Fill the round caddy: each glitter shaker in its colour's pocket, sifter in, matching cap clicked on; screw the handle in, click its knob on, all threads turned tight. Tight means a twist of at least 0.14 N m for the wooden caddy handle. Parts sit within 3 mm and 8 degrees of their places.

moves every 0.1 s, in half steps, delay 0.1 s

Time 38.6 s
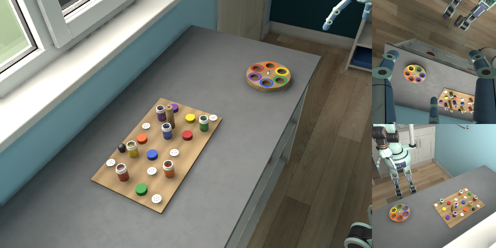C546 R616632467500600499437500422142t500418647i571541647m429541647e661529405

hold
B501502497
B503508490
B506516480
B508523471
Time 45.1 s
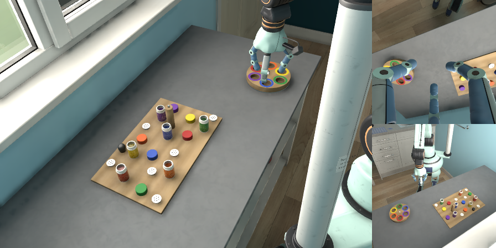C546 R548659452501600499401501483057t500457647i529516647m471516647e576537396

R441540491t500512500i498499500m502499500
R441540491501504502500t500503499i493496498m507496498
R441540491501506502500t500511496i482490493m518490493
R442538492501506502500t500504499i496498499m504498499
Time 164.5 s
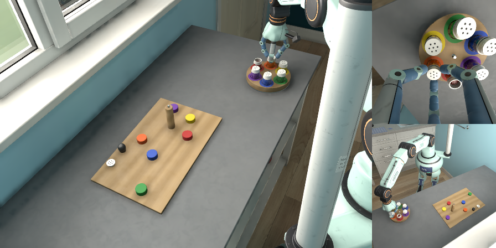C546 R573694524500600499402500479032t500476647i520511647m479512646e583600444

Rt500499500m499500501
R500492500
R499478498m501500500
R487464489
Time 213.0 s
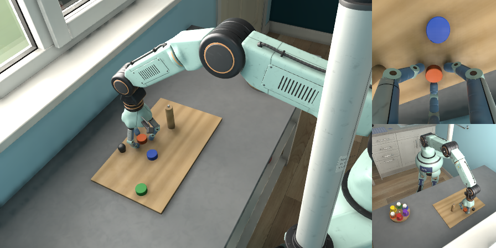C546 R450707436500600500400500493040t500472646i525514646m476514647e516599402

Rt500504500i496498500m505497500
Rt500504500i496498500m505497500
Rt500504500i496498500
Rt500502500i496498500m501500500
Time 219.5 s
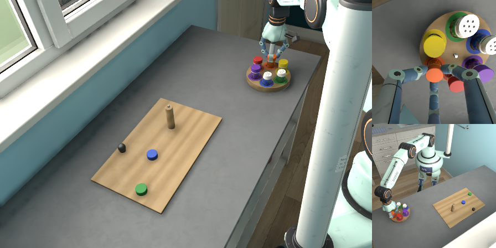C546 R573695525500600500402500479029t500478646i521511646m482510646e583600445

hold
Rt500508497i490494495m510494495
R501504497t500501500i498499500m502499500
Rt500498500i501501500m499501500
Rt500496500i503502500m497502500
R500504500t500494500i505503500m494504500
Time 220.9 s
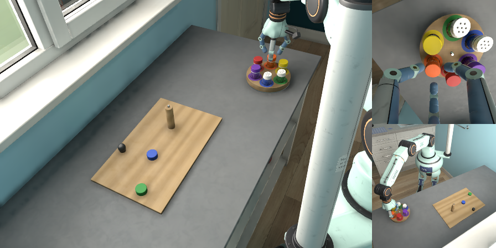C546 R572689524500600500402500479046t500469647i527515647m473515646e582596444

R438456441500512500500
R429470430498512501500
R425480428498512501500
R422486427498512501500
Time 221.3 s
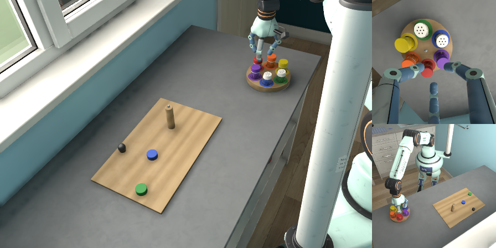C546 R558681510500600501401500488046t500469647i527515647m473515646e576579436

R419492425498512501500
R419496425498512501500
R418498423498512501500
R420498424498512501500
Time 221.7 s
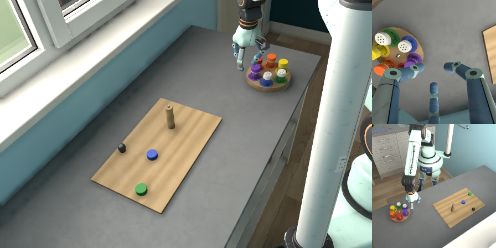C546 R540679494500600501400500497046t500469647i527515647m473515646e568568428

R420498424498512501500
R421500426498512501500
R420500424498512501500
R420500424500512500500
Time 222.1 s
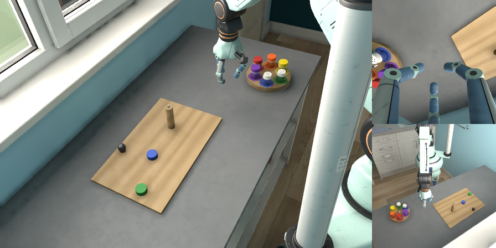C546 R522679477500600500400500506046t500469647i527515647m473515646e559562420

R420500424500512500500
R420500424498512501500
R419502425498512501500
R421502426498512501500
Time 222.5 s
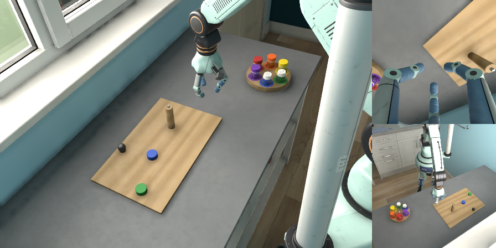C546 R505679461500600501401500516046t500469647i527515647m473515646e551560412

R419504422498514501500
R420506424498512501500
R421510426499512503500
R421512426499512503500
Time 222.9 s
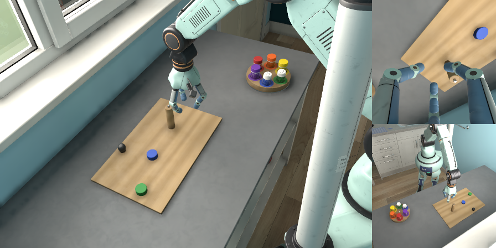C546 R488680444500600500403500525046t500469647i527515647m473515646e542560405

R419518425498512501500
R422524427498512501500
R426532430500512500500
R435540436501512502500
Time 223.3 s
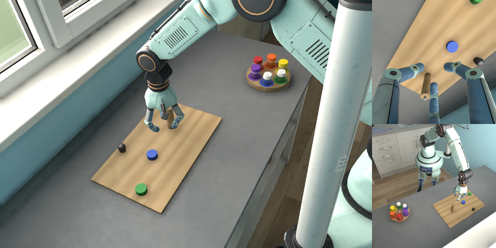C546 R470684428500600500406500534046t500469647i527515647m473515646e532565398

R450550450499510503500
R466552466498508501500
R481542483498506501500
R492528495
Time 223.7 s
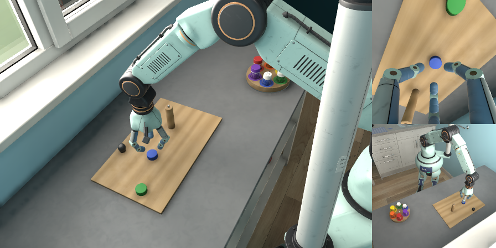C546 R460695418501600500409501541046t500469647i527515647m473515646e522574394

hold
R500502500
R500500500
hold
R501506502
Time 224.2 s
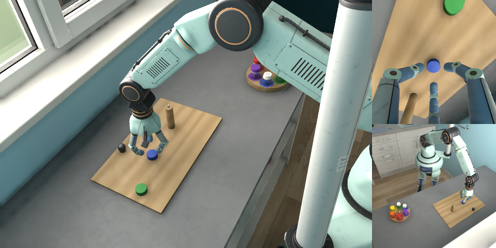C546 R460697418500600500409500542046t500469647i527515647m473515646e521577394

R503516501
R502526499
R500536500
R498536501
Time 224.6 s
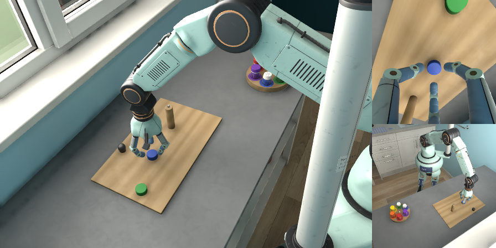C546 R460701418500600500409500542046t500469647i527515647m473515646e520579395

R500526500
R500514500
R500508500
hold
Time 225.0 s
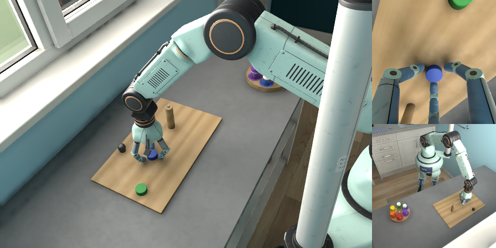C546 R460706418500600500409500542046t500469647i527515647m473515646e518583396

R500500500
hold
Rt500506500i495498500m503498501
hold
Rt500506500i495498500m504498501
Rt500506500i495497500m505497500
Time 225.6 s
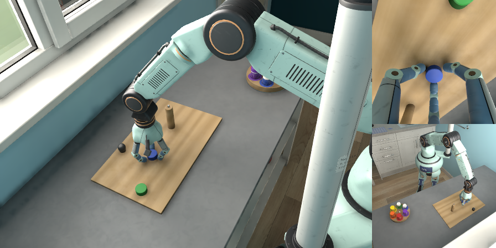C546 R460707418500600500409500542040t500473647i524514647m474514647e518583396

Rt500506500i495497500m505497500
Rt500506500i495497500m506497500
Rt500503499i497498499m503498499
Rt500507496i491494495m510494495
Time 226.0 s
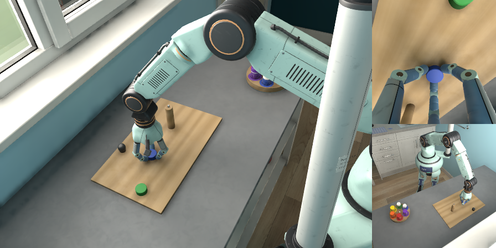C546 R460706418500600500409500542031t500479648i521512648m478513648e518583396

Rt500512494i484491491m517490491
Rt500515493i482490490m519489490
R500494500
R500478500
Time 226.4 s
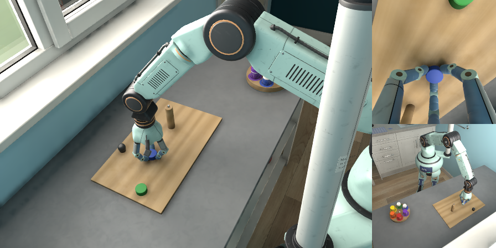C546 R460707418500600500409500542029t500479646i519511646m479512647e518583396

R506460503500502500500
R518440515500504500500
R535434528500506500500
R555440542500508500500
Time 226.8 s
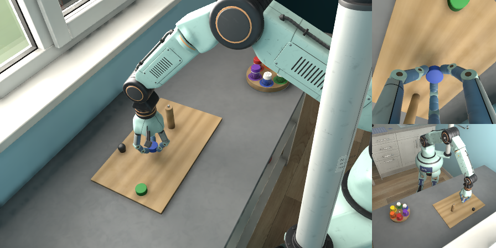C546 R463696420500600500410500544029t500480646i519511646m479512647e522577396

R569454554502510499500
R579464563502510499500
R584476564499508498500
R583484563499508498500
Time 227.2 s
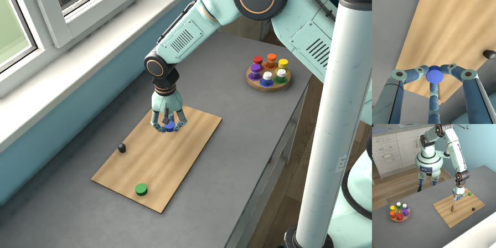C546 R478687432499600501413499550029t500480646i519511646m479512647e532565400

R582488565499510498500
R582492565499510498500
R585496566502508499500
R586498568502508499500i483492492
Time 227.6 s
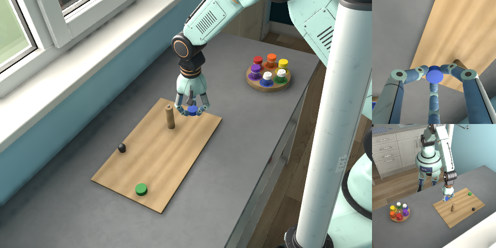C546 R497685446500600500417500556029t500480646i519511646m479512647e543561406

R588498567501510497500
R585498566499510498500
R586498568500508500500
R586498568502508499500
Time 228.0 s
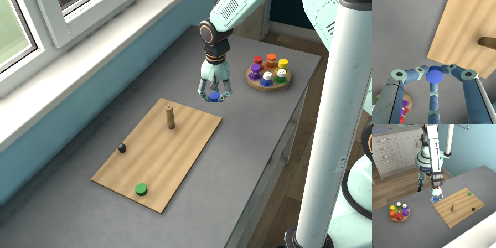C546 R516684461500600499421500561029t500480646i519511646m479512647e553559413

R586500568502510499500
R584500564502510499500
R587500565502508499500
R588502567502508499500
